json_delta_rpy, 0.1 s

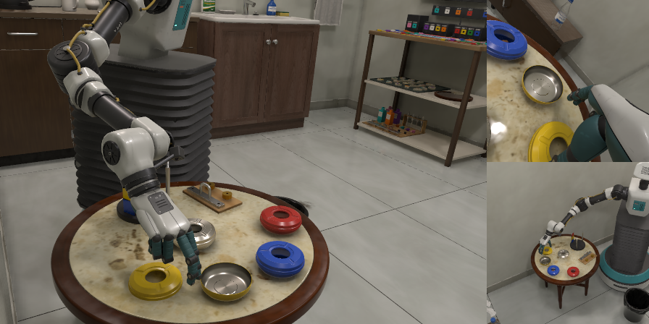R 448 -678 557, 3 -1 -100, 92 -39 3, 96, tips 15 -12 123, 24 106 124, 6 107 126, -10 40 66, -21 39 59. Base. Camera 753 -1260 1030, -28 88 -38, 94 32 6

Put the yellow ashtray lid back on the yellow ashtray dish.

{"arm": {"position": {"x": -7.3, "y": -2.3, "z": -0.1}, "rotation": {"roll": 0.1, "pitch": 0.2, "yaw": -0.2}}}
